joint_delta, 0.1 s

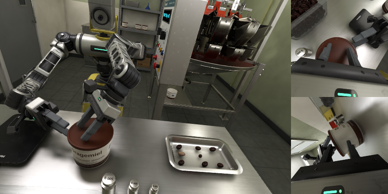R joints 53 15 -36 66 -82 48 48, 636 8 991, 40 90 -17, -31 -4 -95, 45. L joints 109 -23 123 47 99 77 -83, 664 75 1021, 32 -54 -78, -86 -50 0, 50. Torso joints 368. Camera 1008 204 1355, -86 10 -50, 2 99 15

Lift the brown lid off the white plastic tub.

R502499500498500500501500 L520503536540469497469501 T499
